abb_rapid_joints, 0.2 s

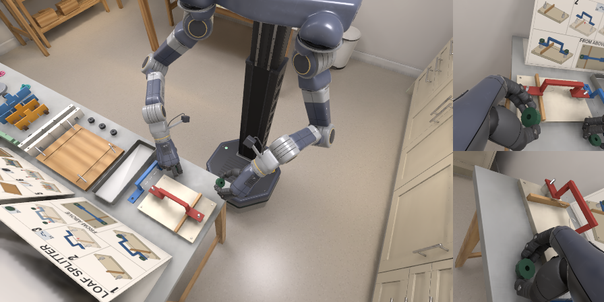R joints 59 44 -93 98 53 -58 -14, 460 -110 16, 0 0 -100, 64 77 0, 34, tips 15 22 124, 24 71 125, 6 71 125, -10 42 56, -22 41 52. L joints 67 27 -71 112 47 -70 49, 479 112 142, 3 -74 -67, -97 -19 17, 22, tips 15 -29 124, 23 -65 125, 5 -66 125, -10 -43 56, -22 -42 51. Torso joints 625. Base. Camera 763 292 847, -48 -27 -84, -50 87 1
T_ROB_R: MoveAbsJ [59.3,44.4,-92.6,97.7,52.9,-57.8,-14.2], vmax, fine, tool0;
T_ROB_R: g_MoveTo 34.1;
T_ROB_R: Set_thumb [15.2,22.0,124.1];
T_ROB_R: Set_index [24.3,71.0,125.5];
T_ROB_R: Set_middle [5.9,71.2,124.9];
T_ROB_R: Set_ring [-10.5,42.5,56.5];
T_ROB_R: Set_little [-21.7,41.1,51.6];
T_ROB_L: MoveAbsJ [66.9,26.9,-71.1,111.8,46.6,-70.4,49.1], vmax, fine, tool0;
T_ROB_L: g_MoveTo 22.0;
T_ROB_L: Set_thumb [14.9,-28.8,123.7];
T_ROB_L: Set_index [23.5,-65.2,124.7];
T_ROB_L: Set_middle [5.4,-66.4,124.7];
T_ROB_L: Set_ring [-10.5,-42.6,55.9];
T_ROB_L: Set_little [-22.2,-41.6,50.6];
Set_torso [624.6];
Set_base [0.0,0.0,0.0];

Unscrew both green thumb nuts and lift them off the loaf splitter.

T_ROB_R: MoveAbsJ [59.2,44.5,-92.5,97.9,53.0,-57.9,-14.1], vmax, fine, tool0;
T_ROB_R: g_MoveTo 40.4;
T_ROB_R: Set_thumb [15.2,18.5,124.0];
T_ROB_R: Set_index [24.2,73.8,125.5];
T_ROB_R: Set_middle [5.9,74.0,124.8];
T_ROB_R: Set_ring [-10.5,40.5,63.5];
T_ROB_R: Set_little [-21.7,39.1,56.6];
T_ROB_L: MoveAbsJ [66.8,26.9,-71.1,111.8,46.6,-70.4,49.2], vmax, fine, tool0;
T_ROB_L: g_MoveTo 7.3;
T_ROB_L: Set_thumb [16.5,-54.5,113.9];
T_ROB_L: Set_index [22.1,-53.9,121.4];
T_ROB_L: Set_middle [5.3,-53.5,119.6];
T_ROB_L: Set_ring [-10.7,-42.8,55.8];
T_ROB_L: Set_little [-21.9,-41.6,50.4];
Set_base [0.1,0.2,0.0];
